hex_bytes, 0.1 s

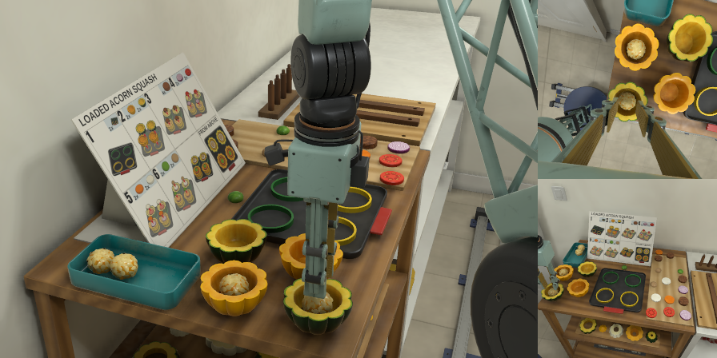R 77 608 814, -1 100 0, 29 0 96, 44. Base. Camera 713, 0 48 88, 100 0 0

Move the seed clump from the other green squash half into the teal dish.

8017FA818800800800BFC800800800
